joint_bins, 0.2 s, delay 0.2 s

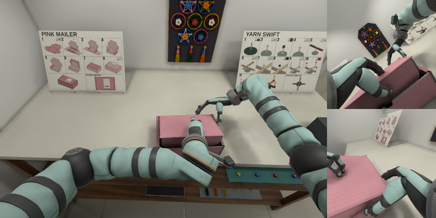R joints 61 35 -22 51 128 -107 21, 578 -174 848, -59 43 -68, 71 68 -18, 81, tips 13 -9 102, 17 82 106, 3 90 105. L joints 67 11 -67 105 36 -119 130, 478 -115 884, 39 -19 -90, -92 -4 -39, 41, tips 13 -12 104, 18 -63 105, 4 -68 105. Torso joints 197. Base. Head 0 35. Camera 177 -1 1318, 70 0 -72, 0 -100 0

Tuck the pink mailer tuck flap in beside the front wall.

128 128 128 128 128 128 128 213 128 128 128 128 128 128 128 128 128 128 128 128 128 128 128 128 78 128 129 128 128 128 128 128 128 128 128 128 128 128 128 128
